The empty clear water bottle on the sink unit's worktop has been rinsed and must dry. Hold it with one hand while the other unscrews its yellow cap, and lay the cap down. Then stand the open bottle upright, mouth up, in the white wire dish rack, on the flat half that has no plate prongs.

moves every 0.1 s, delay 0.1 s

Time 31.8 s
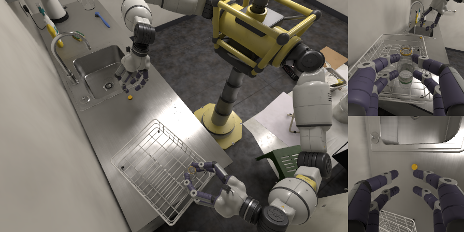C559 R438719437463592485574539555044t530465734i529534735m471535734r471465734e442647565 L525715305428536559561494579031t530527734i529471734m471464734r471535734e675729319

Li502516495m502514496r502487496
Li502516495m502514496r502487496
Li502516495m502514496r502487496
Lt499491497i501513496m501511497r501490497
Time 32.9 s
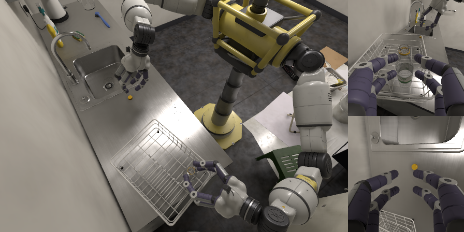C559 R438719437463592485574539555044t530465734i529534735m471535734r471465734e442647565 L526715305428537559561494579058t530542734i529459734m471453735r471546734e675728319

L523482481m500496500
L529476477500499500500i500498500m500501500
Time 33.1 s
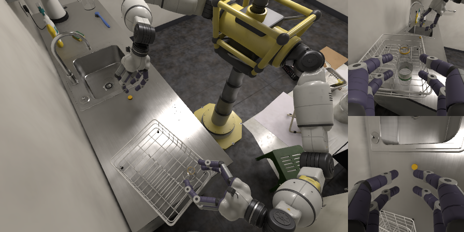C559 R438719437463592485574539555044t530465734i529534735m471535734r471465734e442647565 L531710300428537559561494579083t530554734i529445734m471444734r471555734e677726318

L531474476500497500500
L530471478500495500500
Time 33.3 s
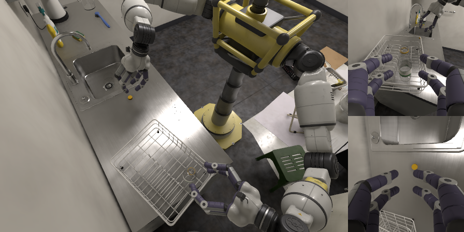C559 R438719437463592485574539555044t530465734i529534735m471535734r471465734e442647565 L537705295427537557560494580084t530554734i529445734m471445734r471555734e681723317

L527471479500493500500
L520478485500494500500
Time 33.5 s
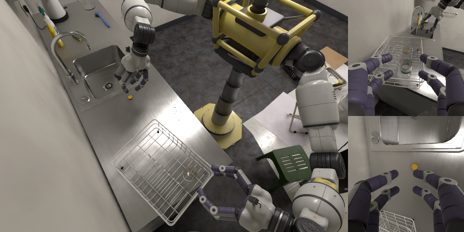C559 R438719437463592484574539555044t530465734i529534735m471535734r471465734e442647565 L543699290424537554555494583084t530554734i529445734m471445734r471555734e686720316

L513486491500497500500
L505494495
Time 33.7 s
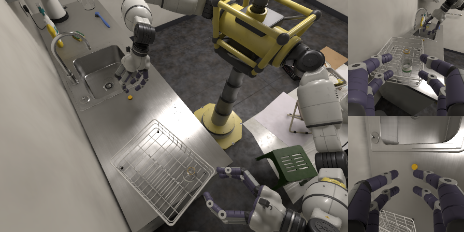C559 R438719437463592484574539555044t530465734i529534735m471535734r471465734e442647565 L546696288423537551553494584084t530554734i529445734m471445734r471555734e688719315

L501498498
hold
